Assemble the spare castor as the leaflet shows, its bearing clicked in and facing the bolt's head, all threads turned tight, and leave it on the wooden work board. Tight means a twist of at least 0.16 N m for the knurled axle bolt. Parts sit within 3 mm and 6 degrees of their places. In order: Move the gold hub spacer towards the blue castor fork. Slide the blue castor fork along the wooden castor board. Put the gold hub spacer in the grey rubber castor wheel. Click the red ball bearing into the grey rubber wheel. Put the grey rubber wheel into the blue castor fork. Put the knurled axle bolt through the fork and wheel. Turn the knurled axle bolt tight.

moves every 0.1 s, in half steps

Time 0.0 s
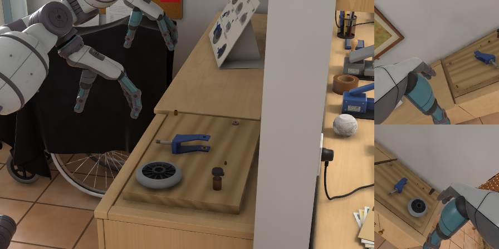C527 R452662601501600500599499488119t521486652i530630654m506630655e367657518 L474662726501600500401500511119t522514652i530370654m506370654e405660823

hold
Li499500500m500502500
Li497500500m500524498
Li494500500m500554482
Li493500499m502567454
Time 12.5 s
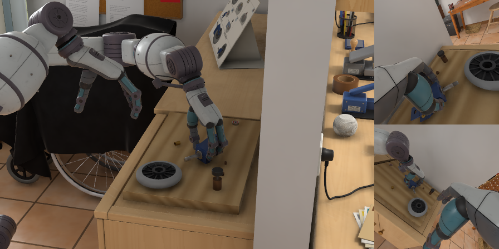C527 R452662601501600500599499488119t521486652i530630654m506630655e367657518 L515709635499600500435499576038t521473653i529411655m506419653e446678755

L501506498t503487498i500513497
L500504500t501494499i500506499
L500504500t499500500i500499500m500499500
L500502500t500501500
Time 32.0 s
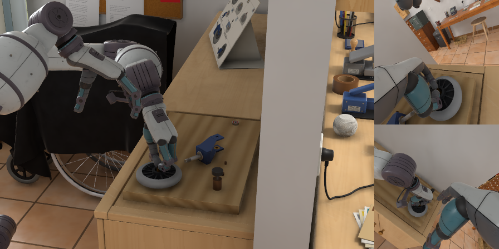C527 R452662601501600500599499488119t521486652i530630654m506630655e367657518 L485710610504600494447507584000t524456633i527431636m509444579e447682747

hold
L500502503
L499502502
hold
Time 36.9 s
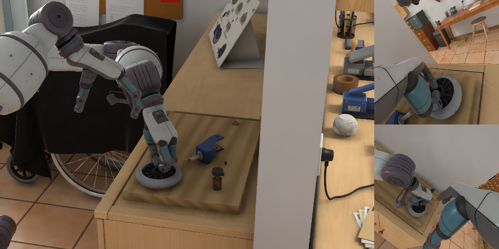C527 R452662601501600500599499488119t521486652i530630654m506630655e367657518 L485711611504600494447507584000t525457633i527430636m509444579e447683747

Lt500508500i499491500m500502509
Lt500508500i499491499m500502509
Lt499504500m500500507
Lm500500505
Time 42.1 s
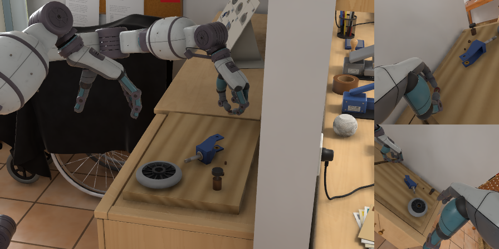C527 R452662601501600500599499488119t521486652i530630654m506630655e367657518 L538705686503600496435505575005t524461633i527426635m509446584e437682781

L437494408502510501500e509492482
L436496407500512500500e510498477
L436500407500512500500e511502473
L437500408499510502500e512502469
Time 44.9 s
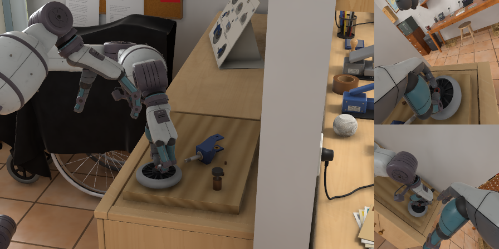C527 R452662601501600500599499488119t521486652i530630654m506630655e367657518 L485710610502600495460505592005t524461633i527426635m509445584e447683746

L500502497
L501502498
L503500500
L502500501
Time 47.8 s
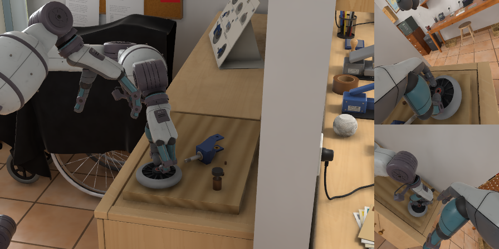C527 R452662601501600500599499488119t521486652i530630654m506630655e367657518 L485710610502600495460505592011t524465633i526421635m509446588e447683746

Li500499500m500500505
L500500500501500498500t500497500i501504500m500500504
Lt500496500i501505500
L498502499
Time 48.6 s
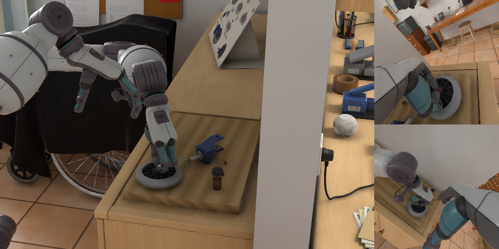C527 R452662601501600500599499488119t521486652i530630654m506630655e367657518 L485710610503600496460505592000t524458633i527430635m509446593e447683746

Lt500496500i500505500
Lt500496500
L500504500t500496500i500503500
L501510498t500496500i500501500
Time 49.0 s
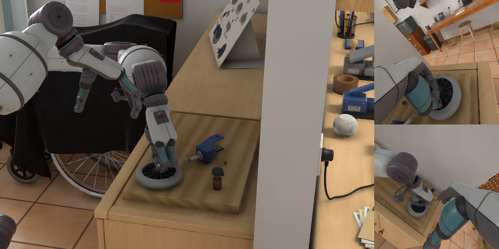C527 R452662601501600500599499488119t521486652i530630654m506630655e367657518 L485711610503600496460505592000t524453634i528435635m509446593e447683746

L501514498t500495500
L500518500t500500499
L502522501t501493496i501507496m500500498
L503528500502500501500t503487492i503514492m500501496
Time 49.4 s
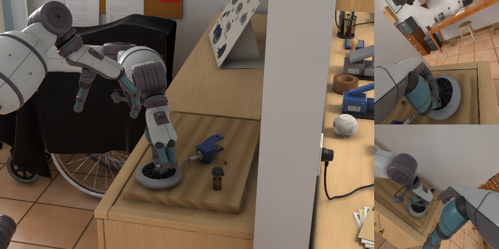C527 R451662601501600500599499488119t521486652i530630654m506630655e367657518 L485712610503600495460506591000t524451632i528436633m509446592e447684745

L503530500t504481490i504518489
L500534500m500500496
L501534498m500500496
L501538498m500500496
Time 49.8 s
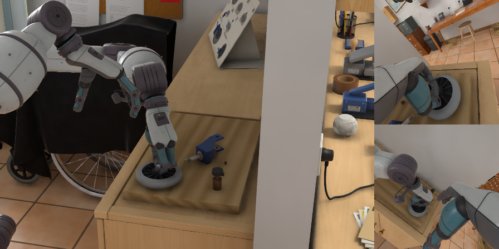C527 R451662601501600500599499488119t521486652i530630654m506630655e367657518 L485712610503600495460505591000t524451631i528437633m509446587e447685745

Lm500500496
Lm500500496
Lm500500496
Lm500500496
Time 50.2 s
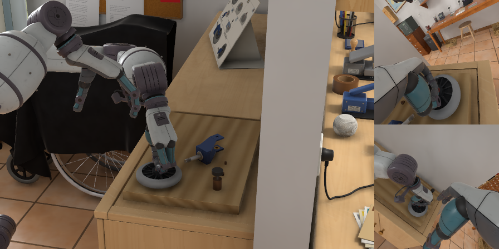C527 R451662601501600500599499488119t521486652i530630654m506630655e367657518 L485712610502600495460505591000t524451631i528437633m509446582e447685745

hold
L501530498m500499498
L501514498m500498498
L500492497503500502500
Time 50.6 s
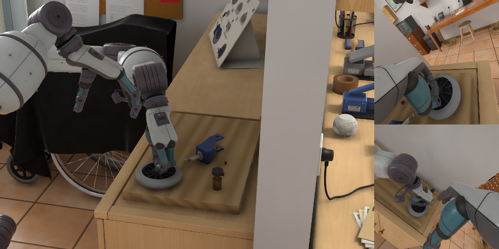C527 R451662601501600500599499488119t521486652i530630654m506630655e367657518 L485712610502600496460504592000t524451632i528437633m509444579e447685745

L497468498506500502500
L492452497506502502500
L491454498506502502500t504481489
L493472499e502472491
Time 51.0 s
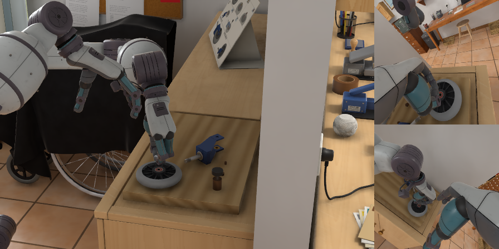C527 R451662601501600500599499488119t521486652i530630654m506630655e367657518 L483703610500600500461500592000t523450632i528437634m509444579e448679742

hold
hold
hold
L500500500t503485492i503513492m500499497
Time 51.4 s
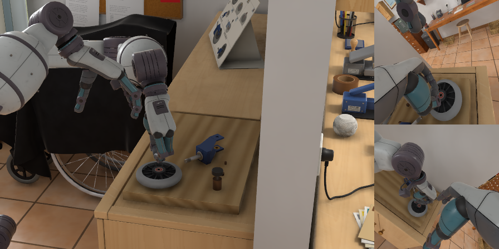C527 R452662601501600500599499488119t521486652i530630654m506630655e367657518 L484703610500600500461500592000t523450632i528437634m509444578e448677742

Lt502490495i502506497m500499498
Lt501505510i499485508m499500514
Lt498546521i497442512m497482547
Lt496582508i499415501m497436561
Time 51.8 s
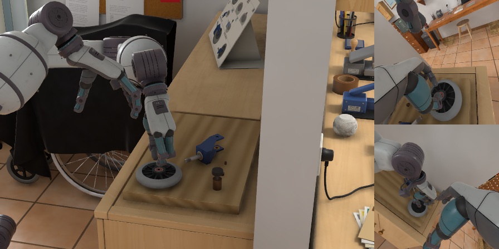C527 R452662601501600500599499488119t521486652i530630654m506630655e367657518 L483703610500600500461500592032t523473650i526402647m508439609e448677742

Lt496583491i502427492m498402540
Lt497552481i504461488
Lt499523483i502484491
Lt501509491i501491493m500485494
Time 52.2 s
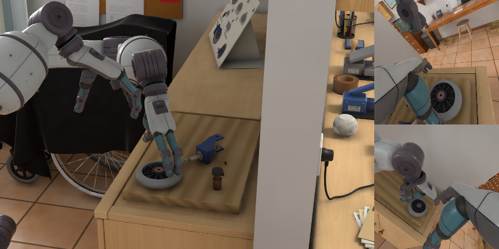C527 R452662601501600500599499488119t521486652i530630654m506630655e367657518 L483703610500600500461500592119t519543633i530344634m506347635e448677742

Lm500491495
Lt502501498
L500502500t501498501i500504504m500501502
L500512500t500494504i500508507m500507507
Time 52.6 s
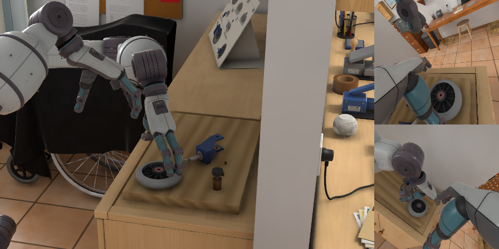C527 R452662601501600500599499488119t521486652i530630654m506630655e367657518 L483703610500600500461500592119t521544631i530341632m506341633e448677742

L499524502t500491509i500511510m500510510
L499530502500498500500t500489510i500512510m500511510
L500532503t500489508i500512509m500511509
L500526500t500489506i500507504m500506504
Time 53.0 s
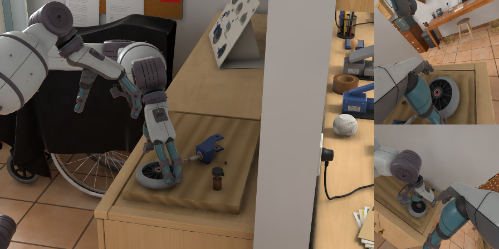C527 R452662601501600500599499488119t521486652i530630654m506630655e367657518 L483709610500600500460499592119t521532641i530356644m506355646e448681743

L500520500t500492505i500506504m500506504
L500514500t500495503
L500514500t500502501i500499500m500501500
Lt500504497i500503501m500503500
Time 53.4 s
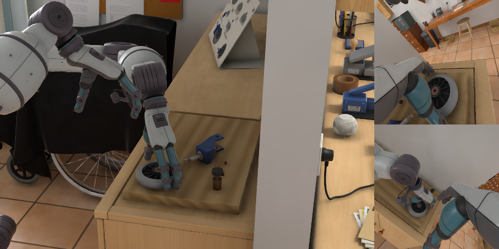C527 R452662601501600500599499488119t521486652i530630654m506630655e367657518 L483713610500600500460500592119t521526646i530358646m506358647e448683743

L500504500t500506496i500503502m500503502
Lt500500499i500507505m500507505
Lt500495502i500509505m500509506
Lt500491506i500511506m500511505
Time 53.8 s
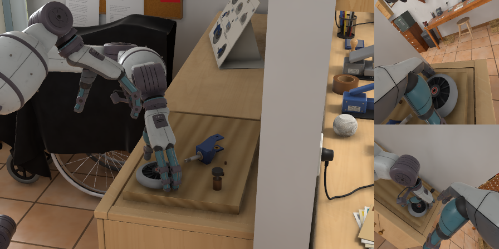C527 R452662601501600500599499488119t521486652i530630654m506630655e367657518 L483713610500600500460500592119t521526645i530367651m506367653e448683743

Lt500490506i500511504m500511503
Lt500490506i500510502m500511501
Lt500490504i500498499m500501500
Lt500490503
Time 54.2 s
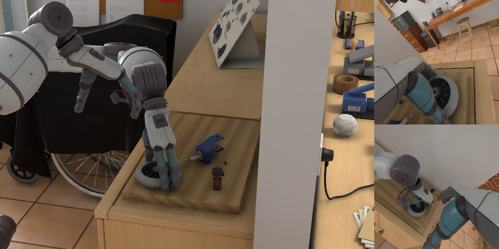C527 R452662601501600500599499488119t521486652i530630654m506630655e367657518 L483713610500600500460500592119t521516651i530372653m506375654e448683743

Lt500494502i500506502m500502501
Lt500489503i500514503m500506500
Lt500483504i500518504m500510501
L500500500t500481504i500514503
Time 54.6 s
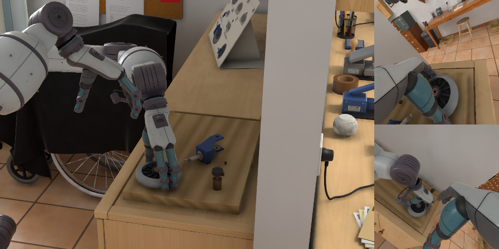C527 R452662601501600500599499488119t521486652i530630654m506630655e367657518 L483713610500600500460499592118t521515651i530375654m506376655e448683743

L500482500500498500500t501480504m500507500
L500460500500496500500
L502430501500494500500e502456497
L507412508500494500500i499513502e502446497
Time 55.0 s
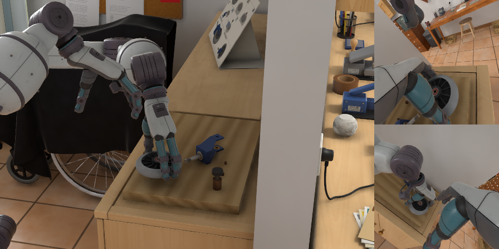C527 R452662601501600500599499488119t521486652i530630654m506630655e367657518 L484702610500600501457499590118t521514651i530375654m506376654e448678742

L524408528500492500500e500448510
L545422550500490500500e497458523
L564450570500490500500e494476541
L574478580500490500500e494492544
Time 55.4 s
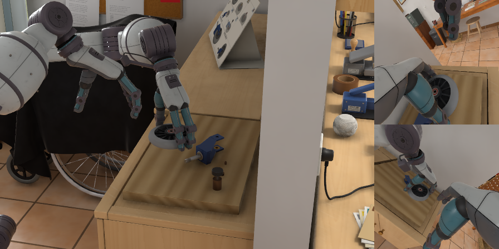C527 R452662601501600500599499488119t521486652i530630654m506630655e367657518 L494688622500600500451500587118t521514651i530375654m506376654e447670747

L578496586500490500500e492502549
L578498586500490500500e490504548
L578498586500490500500e492502539
L577498587501490498500e492502537
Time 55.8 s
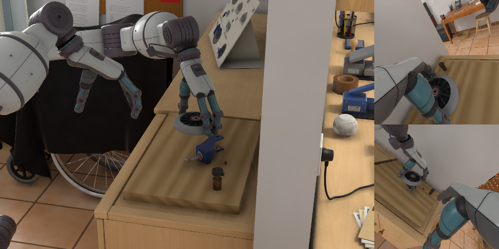C527 R452662601501600500599499488119t521486652i530630654m506630655e367657518 L511688641499600500444500583118t521514651i530375654m506376654e446670757

L577498587501490498500e493500532
L578500586501488498500e492496529
L576502584500488500500
L575506583500490500500
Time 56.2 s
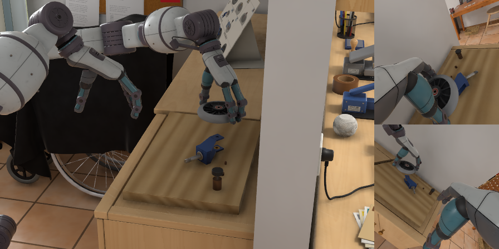C527 R452662601501600500599499488119t521486652i530630654m506630655e367657518 L528689660499600500438500578118t521514651i530375654m506376654e444670763

L566532574501490498500
L555560560501490498500
L533578536501490498500e492536519
L513580515501492498500e492534519
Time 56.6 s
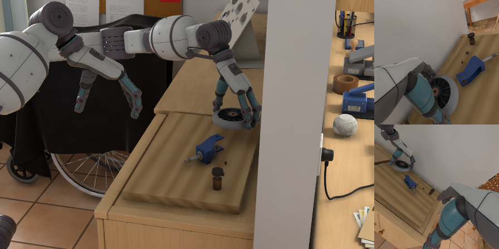C527 R452662601501600500599499488119t521486652i530630654m506630655e367657518 L538702671499600500432499574118t521514651i530375654m506376654e443676766

L500562503e493526515
L497542500501496498500
L498516499t499481504i500512502
L498506499
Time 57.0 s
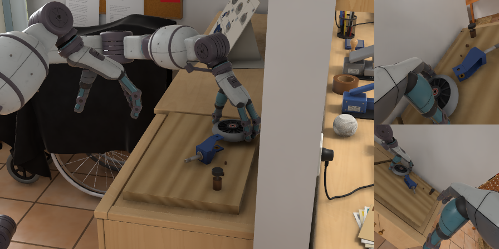C527 R452662601501600500599499488119t521486652i530630654m506630655e367657518 L538710671500600501431500572118t521514651i530375654m506376654e442681769

hold
hold
L491500483499500502500
L481500465
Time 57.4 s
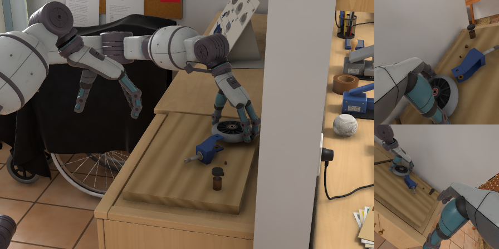C527 R452662601501600500599499488119t521486652i530630654m506630655e367657518 L537711668499600500431500572118t521514651i530376654m506376654e443681768

L479502458
L481500462t501480504i499511502
L481500470
L483498477499500502500
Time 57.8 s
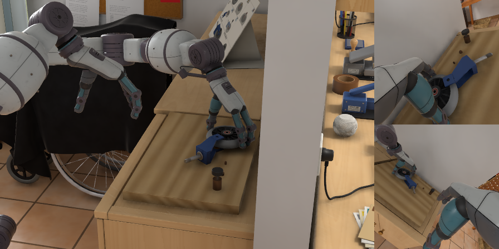C527 R452662601501600500599499488119t521486652i530630654m506630655e367657518 L533711661499600500431499572118t521514651i530375654m506376654e443682765

L486498482
L488498486
L491500488e500494500
L493500489
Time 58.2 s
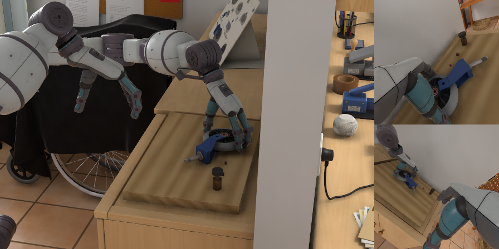C527 R452662601501600500599499488119t521486652i530630654m506630655e367657518 L531711658499600500431499572118t521514651i530375654m506376654e444682764

L493498492
L492500491
L491500488
L488498486
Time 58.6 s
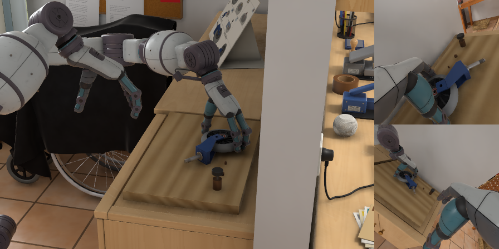C527 R452662601501600500599499488119t521486652i530630654m506630655e367657518 L529711655499600500431499572118t521514651i529375654m506376654e444681764

L486498482
L485498481
L486498482
L488498486
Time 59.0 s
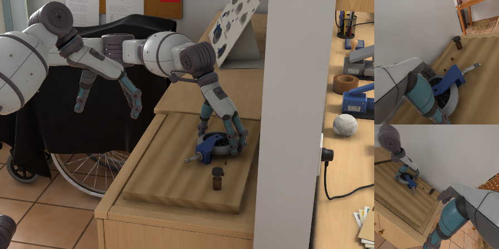C527 R452662601501600500599499488119t521486652i530630654m506630655e367657518 L526711652499600500431499572118t521514651i530375654m506376654e444681762

hold
hold
L500500500
hold
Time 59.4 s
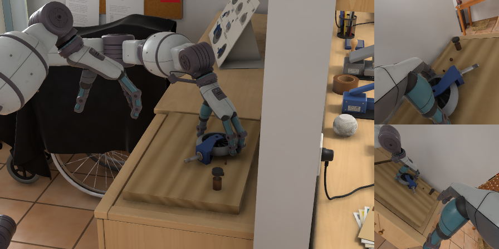C527 R452662601501600500599499488119t521486652i530630654m506630655e367657518 L526711651499600500431499572118t521514651i530375654m506376654e444682762

hold
L498498499
Lt500485504i500508502m500506501
L498500499t500495501i500503500m500502500
L498502499t500501500i500499500m500499500
hold
Li500499500m500499500
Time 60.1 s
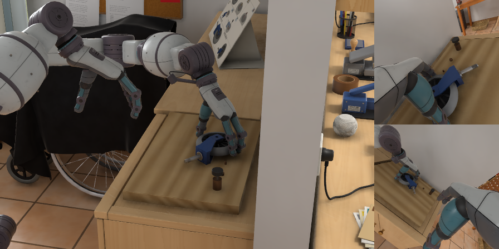C527 R452662601501600500599499488119t521486652i530630654m506630655e367657518 L525711651499600500431499572119t521516651i530373654m506374654e444682762

Lt501500500m500499500
Lt501502499i500498500m500497500
Lt501504499i500494499m500493500
Lt501506497i500492497m500491498
Lt500505497i500493496m500491496
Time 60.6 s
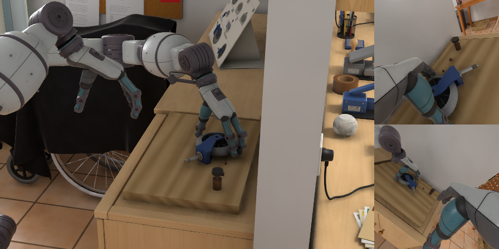C527 R452662601501600500599499488119t521486652i530630654m506630655e367657518 L525712651499600500431499572119t522521649i530366652m506368654e444682762

Lt500501498
Li500495497
Li500495497
Lt500492503i500504501m500502501
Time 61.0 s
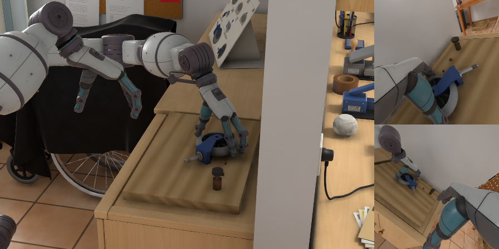C527 R452662601501600500599499488119t521486652i530630654m506630655e367657518 L525712651499600500431499572119t522521649i529368652m506362650e444682762

Lt500488504i500507502m500506503
Li501509502m500509504
Lt500499500i501499500m500511503
Lt500503499m500511502
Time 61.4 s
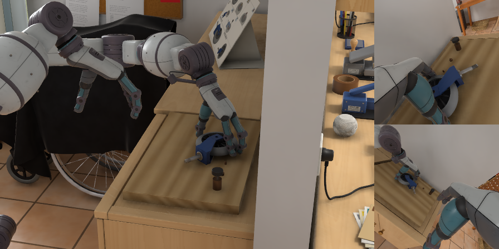C527 R452662601501600500599499488119t521486652i530630654m506630655e367657518 L525711651499600500431500572119t521516650i530374655m506371654e444682762

Lm500506501
Lt500502499m500505500
Lt500496501i500503501m500501500
Lt500488503i499507502m500503500
Lt500482504i499511503m500505500
Lt500483504i499511503m500506500
Lt500483504i500511503m500507501
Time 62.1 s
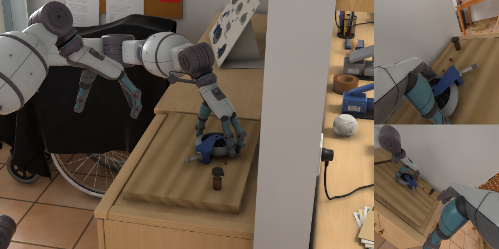C527 R452662601501600500599499488119t521486652i530630654m506630655e367657518 L525711651499600500431499572119t521515651i530374655m505377655e444682762

Lt500484504
L500498500
Lm500506500
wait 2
Lt500491502i500505501m500503500
L500502500t500501500i500499500m500500501
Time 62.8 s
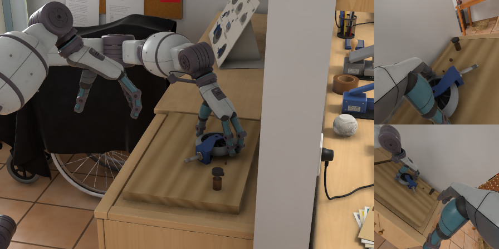C527 R452662601501600500599499488119t521486652i530630654m506630655e367657518 L525711651499600500431499572119t521516651i530375655m505378655e444682762

Lm500499500
hold
Lt500499500i500498499m500499499
Lt500501500m500498500
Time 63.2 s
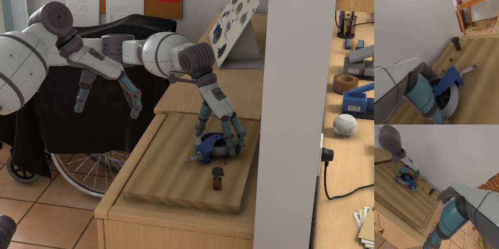C527 R452662601501600500599499488119t521486652i530630654m506630655e367657518 L525711651499600500431499572119t521518650i530374655m505376655e444682762

Lt500504498i500491496m500495500
Lt501505498i500487493m500490498
Lt501504497i500482489m500489496
Lt500501499i500486492
